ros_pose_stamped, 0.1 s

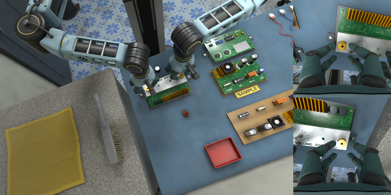R 448 -80 54, -8 -3 -100, 29 -96 0, 28, tips 18 -22 131, 19 22 132, -19 22 131, -19 -22 131. L 427 68 53, -8 -3 -100, 30 -96 0, 29, tips 19 23 131, 19 -23 131, -19 -22 131, -19 22 131. Base. Camera 731 -40 660, -35 -7 -93, 19 97 -14
right_pose: {position: {x: 0.4481, y: -0.0798, z: 0.0536}, orientation: {x: 0.988, y: 0.148, z: -0.041, w: 0.007}}
right_gripper: {position: 0.0281}
right_thumb: {thumb_x: 0.0182, thumb_y: -0.0218, thumb_z: 0.1309}
right_index: {index_x: 0.0186, index_y: 0.0225, index_z: 0.1316}
right_middle: {middle_x: -0.0186, middle_y: 0.0219, middle_z: 0.1310}
right_ring: {ring_x: -0.0186, ring_y: -0.0221, ring_z: 0.1310}
left_pose: {position: {x: 0.4266, y: 0.0676, z: 0.0533}, orientation: {x: 0.988, y: 0.150, z: -0.042, w: 0.007}}
left_gripper: {position: 0.0290}
left_thumb: {thumb_x: 0.0189, thumb_y: 0.0226, thumb_z: 0.1308}
left_index: {index_x: 0.0186, index_y: -0.0226, index_z: 0.1311}
left_middle: {middle_x: -0.0186, middle_y: -0.0218, middle_z: 0.1311}
left_ring: {ring_x: -0.0186, ring_y: 0.0218, ring_z: 0.1308}
base: {forward: 0.0000, left: 0.0000, turn_left: 0.000}

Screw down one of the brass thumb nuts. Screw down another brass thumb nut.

right_pose: {position: {x: 0.4522, y: -0.0878, z: 0.0540}, orientation: {x: 0.923, y: 0.382, z: -0.039, w: 0.017}}
right_thumb: {thumb_x: 0.0182, thumb_y: -0.0223, thumb_z: 0.1308}
right_index: {index_x: 0.0186, index_y: 0.0226, index_z: 0.1315}
right_middle: {middle_x: -0.0186, middle_y: 0.0213, middle_z: 0.1304}
right_ring: {ring_x: -0.0186, ring_y: -0.0215, ring_z: 0.1311}
left_pose: {position: {x: 0.4307, y: 0.0594, z: 0.0538}, orientation: {x: 0.922, y: 0.384, z: -0.040, w: 0.016}}
left_gripper: {position: 0.0288}
left_thumb: {thumb_x: 0.0190, thumb_y: 0.0233, thumb_z: 0.1309}
left_index: {index_x: 0.0186, index_y: -0.0224, index_z: 0.1311}
left_middle: {middle_x: -0.0186, middle_y: -0.0221, middle_z: 0.1312}
left_ring: {ring_x: -0.0186, ring_y: 0.0213, ring_z: 0.1311}
base: {forward: -0.0001, left: -0.0001, turn_left: 0.000}
